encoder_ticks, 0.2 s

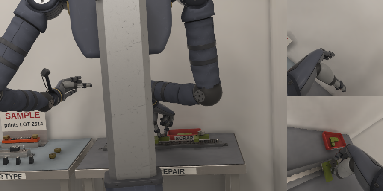R joints 3 9 -42 96 -28 -95 93, 411 -134 60, 0 0 -100, 60 -80 0, 12, tips 11 29 124, 16 66 125, 6 45 62, -10 43 56, -22 42 51. L joints -16 37 -20 106 16 20 98, 456 159 278, 39 -92 6, -91 -40 -11, 96, tips 15 12 123, 21 -106 124, 4 -106 125, -13 -107 122, -28 -104 102. Torso joints 930. Camera -1419 21 527, 98 -5 -17, -6 -100 -6
2086,2154,1573,3136,1732,970,3104,12,11,29,124,16,66,125,6,45,62,-10,43,56,-22,42,51,1866,2466,1823,3253,2228,2274,3164,96,15,12,123,21,-106,124,4,-106,125,-13,-107,122,-28,-104,102,930

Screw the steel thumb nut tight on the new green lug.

2090,2149,1572,3133,1731,969,3103,16,12,25,124,16,69,125,6,45,63,-11,43,56,-21,41,51,1867,2466,1823,3253,2228,2274,3165,96,15,12,123,21,-106,124,4,-106,125,-13,-107,122,-28,-104,102,930
